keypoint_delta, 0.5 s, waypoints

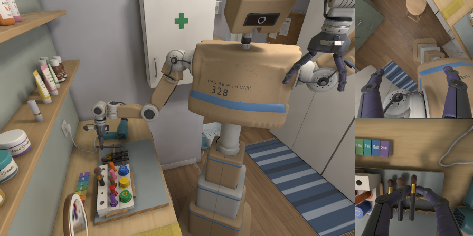R -438 733 846, -12 98 -13, -30 9 95, 6, tips 0 -12 145, 0 10 146. L 417 233 558, 0 100 0, -93 0 38, 126, tips 0 75 146, 0 -74 147. Base. Camera 1620, 0 54 84, 100 1 0

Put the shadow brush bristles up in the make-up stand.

R569472411370447505375440493t500510496i500485494 L501500500500500500500500500 B500500500
